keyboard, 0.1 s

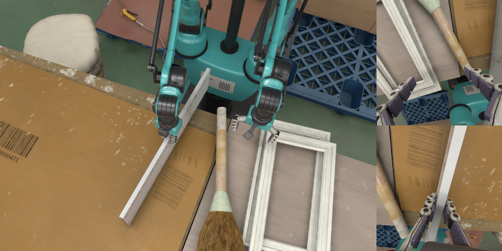R -43 1206 515, 0 100 0, -89 0 45, 15. L 254 1138 503, 0 100 0, -92 0 38, 116. Camera 1320, 2 90 43, 100 -2 0

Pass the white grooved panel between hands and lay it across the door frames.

R> r3 x15 L> j1
